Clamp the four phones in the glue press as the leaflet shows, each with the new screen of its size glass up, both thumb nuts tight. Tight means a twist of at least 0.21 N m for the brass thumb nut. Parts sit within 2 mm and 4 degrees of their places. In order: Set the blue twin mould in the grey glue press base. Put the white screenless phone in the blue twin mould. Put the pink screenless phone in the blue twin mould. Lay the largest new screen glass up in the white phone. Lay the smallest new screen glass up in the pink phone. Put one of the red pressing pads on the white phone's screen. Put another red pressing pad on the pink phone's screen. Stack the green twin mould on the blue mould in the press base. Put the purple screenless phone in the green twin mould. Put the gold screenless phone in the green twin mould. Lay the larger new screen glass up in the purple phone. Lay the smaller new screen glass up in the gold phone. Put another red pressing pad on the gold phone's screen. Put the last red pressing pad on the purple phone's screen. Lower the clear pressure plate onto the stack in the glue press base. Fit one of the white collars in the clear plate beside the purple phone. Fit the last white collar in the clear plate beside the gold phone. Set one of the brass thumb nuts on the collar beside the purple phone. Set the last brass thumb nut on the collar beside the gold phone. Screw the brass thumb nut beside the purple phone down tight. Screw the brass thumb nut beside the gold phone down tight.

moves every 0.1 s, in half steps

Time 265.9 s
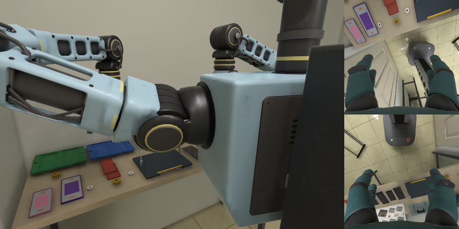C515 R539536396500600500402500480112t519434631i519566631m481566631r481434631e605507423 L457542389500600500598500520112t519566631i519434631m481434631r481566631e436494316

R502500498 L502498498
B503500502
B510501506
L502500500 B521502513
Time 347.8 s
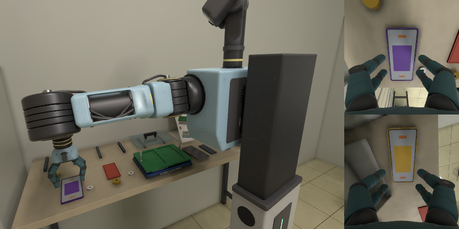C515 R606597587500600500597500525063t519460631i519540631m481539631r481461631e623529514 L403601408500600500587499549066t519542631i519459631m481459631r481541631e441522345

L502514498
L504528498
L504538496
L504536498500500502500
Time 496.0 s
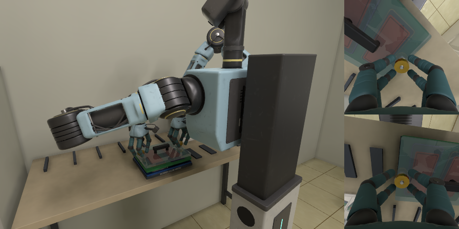C515 R508591467500600500420500440024t519480631i519520631m481520631r481479631e551474480 L465591443500600500465500406023t518520630i519481631m481480631r481521631e434539373

hold
R504500498r500501500 L502500500m500501500r500498500
R504500498500498500500 L504500500500498500500
R504502500500464500500 L504500500500462500500
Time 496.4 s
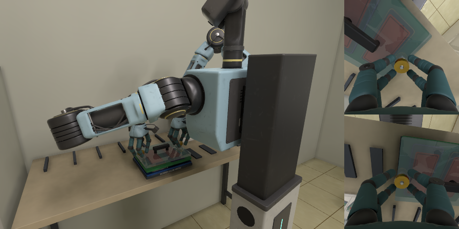C515 R508592467500600500421500439023t519481631i519520631m481520631r481480631e551474480 L465591443500600500466501406023t518520630i519481631m481481631r481519631e434539373

R502500500500420500500 L502500500500418500500
R502500500500386500500 L502500500500382500500
R502498500500372500500 L502498500500368500500
R502500500500370502500 L504498498500362500500
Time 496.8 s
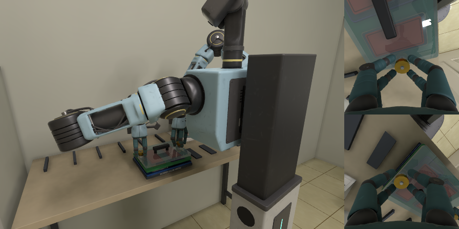C515 R508592467501600500475500403022t519481631i519520631m481520631r481480631e553477486 L464592443500600500532500405023t518520630i519481631m481481631r481519631e434540373

R502500500500368502500 L504498498500362500500
R502500500500368502500 L502498500500362500500
R502498500502368500500 L502500500500362500500e500500502
R502498500502370500500 L502498500500362500500
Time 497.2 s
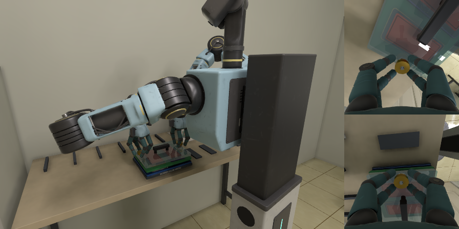C515 R508592467500600500552500415022t519481631i519520631m481520631r481480631e555483494 L465592443500600500592500461023t518520630i519481631m481481631r481519631e435541373

R502498498500370500500 L502498498500362500500
R504500498500368500500 L502498498500362500500
R504500500500368502500 L502500500500362500500
R502500500500368502500 L504500500500362500500
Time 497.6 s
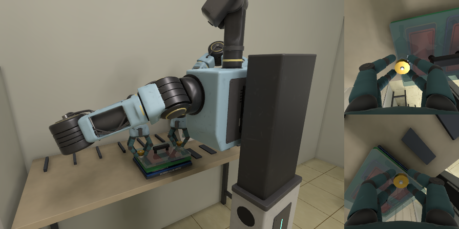C515 R508592467500600500597500478022t519481631i519520631m481520631r481480631e557488500 L464592443500600500591500542023t518520630i519481631m481481631r481519631e435542372

R502500500500368500500 L504498500500362500500
R502500500500368500500e506524518 L504498500500362500500
R502498500500368500500 L502498500500362500500
R502498500500368502500 L502500498500364500500
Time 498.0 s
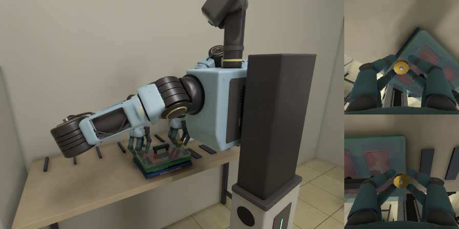C515 R508592467500600500584500554022t519481631i519520631m481520631r481480631e559492504 L464591443500600501530499595023t518520630i519481631m481481631r481519631e436544372

R504498498500368502500 L502500498500364500500
R504500498500368500500 L502500500500362500500
R504500500500368500500e504518510 L502498500498362500500
R502500500500368500500 L502498500498362500500
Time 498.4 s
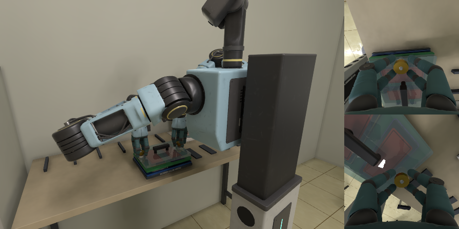C515 R508592467500600500520500598022t519481631i519520631m481520631r481480631e560496506 L464592443500600500450500586023t518520630i519481631m481481631r481519631e437546372

R502500500500368500500 L504498500500362500500
R502498500500368500500 L504498500500362500500
R502498500500368500500 L504500498500362500500
R502500500500368500500e504514508 L502500500500362500500
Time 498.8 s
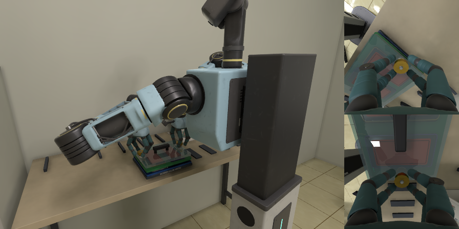C515 R508592467500600500443500582022t519481631i519520631m481520631r481480631e561499508 L465592443500600500402500521023t518520630i519481631m481481631r481519631e438549372

R502500498500368500500 L502500500500362500500
R502500500500368500500 L502498500500362500500
R502500500500370500500t500504500i500497500m500496500r500503500 L502498498500364500500t500498500i500503500m500502500r500497500
R502500500500386500500t500506500i500495500m500495500r500505500e502510504 L502500500500380500500t500496500i500505500m500504500r500496500
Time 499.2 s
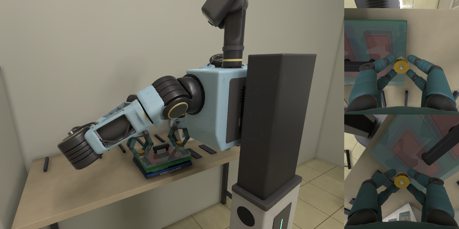C515 R508592467500600500402500518020t519483631i519519631m481518631r481481631e561502509 L464591443500600501418500442021t518519630i519482631m481482631r481518631e440552372

R504498500500406500500t500506500m500495500 L502498500500402500500
R504498500500422500500t500506500i500495500m500495500r500505500 L504498502500420500500t500496500i500505500m500504500r500496500e534558509
R502498498500432500500t500506500i500495500m500495500r500505500 L502498500500438500500t500496500i500505500m500504500r500496500e560588512
R502500498500454500500t500501500i500495500m500501500r500505500 L502502498500462498500t500501500i500505500r500496500
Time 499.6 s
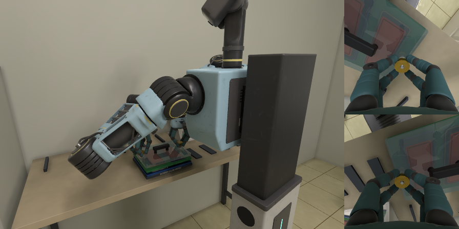C515 R508592467500600500404500470007t519489632i519513631m481513631r481487631e562503510 L465591443500600501453501412013t518516631i519487631m481486631r481514631e445560373

R502500500500476500500i500495500m500501500r500505500 L502502496500482500500t500501500i500499500m500504500r500496500e532542505
R502500500t500502499i500499499m500498499r500501499 Li500499500m500504501r500496501
Rt500506498i500494498m500492498r500506498 Lr500496500
Rt500508497i500492496m500489496r500508496 L500500500m500504500r500495500
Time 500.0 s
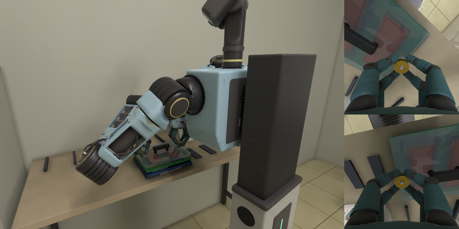C515 R508592467500600500407500465005t519491631i519512631m481513631r481488631e562503510 L464592443500600501458501409014t518517631i519486631m481490632r481510631e449566374

Rm500491497 Lm500506500r500494500
Lt500499500i500502499m500503499r500498499
R502498500500504500500 L502498500500504500500t500496499i500508498m500507497r500494497
R502498500500536500500t499505498 L502498500500538500500t500492497i500513495m500511494r500489494e474466495
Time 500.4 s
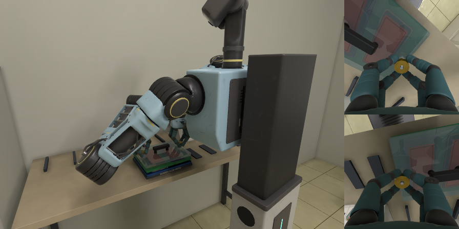C515 R508592467500600500406500466003t519492631i519511631m481512631r481489631e562503510 L464592443500600501456501410012t518516631i519487631m481493631r481507631e449566374

R502498500500580500500 L502498500500582500500m500511494e452434491
R502498500500614502500 L502498498500616502500m500510495e446420489
R502498500500628502500i500492497m500490496r500508497 L502498498500630500500t500494498
R502498500500632502500t500506498i500491497m500489496r500509497e498486494 L500498498500634500500
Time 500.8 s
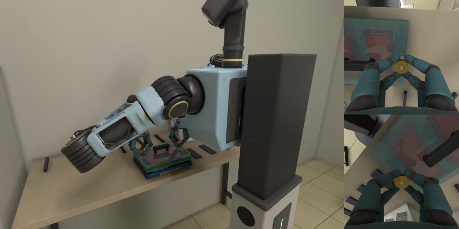C515 R508592467500600500405500530003t519492631i519511630m481512631r481489630e561502509 L465592443500600500410500457008t519513630i519489631m481494630r481507631e441555372

R504498500500632500500t500507497i500490496m500488495r500510496 L500498498500636500500
R504498500500632500500 L500498498500636500500
R504498500500632500500e496484492 L500498498500636500500
R504498500500632500500 L500498498500636500500
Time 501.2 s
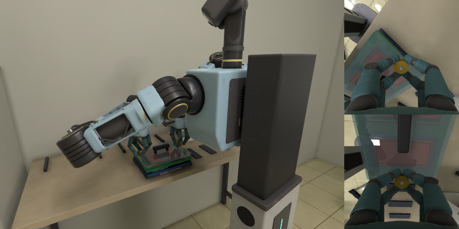C515 R508592467500600500455500589000t520494630i519509630m481512631r481490631e561499508 L465592443501600500407500536008t519512629i519488631m481494630r481507630e439551372

R504498500500632500500 L500496498502636502500
R506498500500632500500 L500498498502636502500
R506498498500634500500e496480490 L500498498502636502500
R506498498500634500500 L498498498500636502500
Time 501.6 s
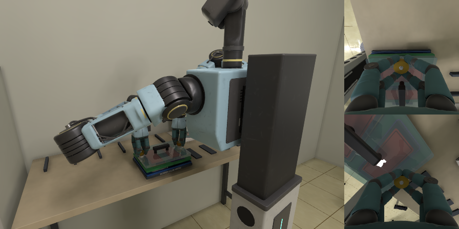C515 R508592467500600500533500594000t520494630i519509630m481511631r481490631e560497507 L465592443500600501462500593007t519512629i519489631m481494630r481507630e438548372

R504498498500632500500 L498496498500636502500
R504498498500632500500 L498496498500636502500
R504498498500632500500e494476484 L498496500502638500500
R504498498500632500500 L498498500502638500500
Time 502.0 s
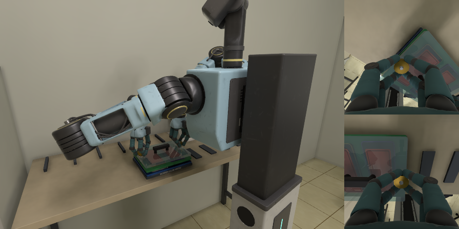C515 R508592467500600500591500542000t520494630i519508630m481511631r481490631e559493504 L465592443500600500542500591007t519512629i519489630m481494630r481507630e437545372

R504498498500632500500 L498496500502636500500
R504498496500632500500 L498496500502636502500
R504498498500632500500 L498496502502636502500
R502498498500632500500e489470472 L498496502502636502500
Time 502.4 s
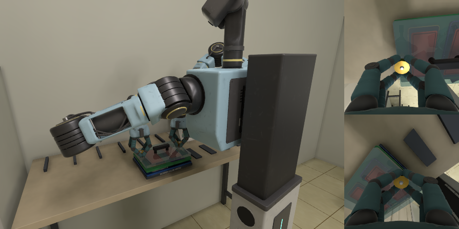C515 R508592467500600500594500465000t520494630i519508630m481511630r481489631e558489501 L465592442500600500595500532006t519512629i519490630m481494630r481507631e436543372

R502498498500634500500 L500496502500636500500
R502496498500634500500 L500496502500636500500
R502496498500632500500 L500496502500636500500
R502498498500632500500 L502496502502636502500
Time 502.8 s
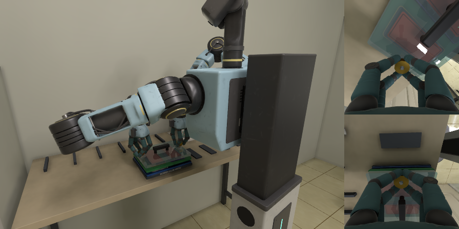C515 R508592467500600500539500408000t520494630i519508630m481511630r481489631e555483495 L464592442500600500588500453005t519512629i519491630m481495630r481507631e435542372

R504498500500632500500 L502496502502636502500
R504496500500632500500 L502496500502638500500
R504496500500632500500 L502496500500636500500
R504498500500632500500 L502496500500636500500
